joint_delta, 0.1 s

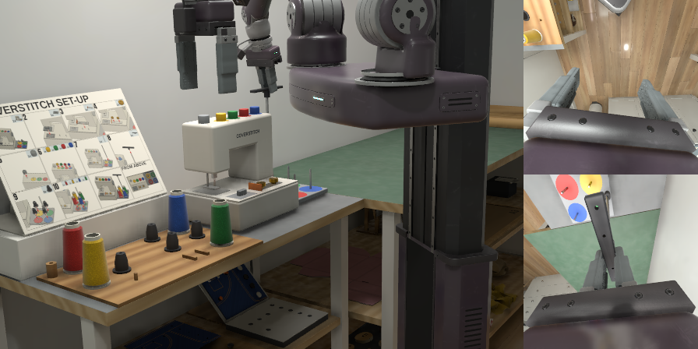R joints 91 49 19 56 -15 49 61, 7 -747 318, -20 -14 -97, 60 -80 -1, 17. L joints -1 12 0 124 0 43 25, 373 181 433, 0 0 -100, -40 92 0, 94. Torso joints 944. Base. Camera 582 1254 537, -26 -94 -23, -96 27 -3

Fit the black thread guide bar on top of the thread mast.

R499505503499498493504483 B500500500
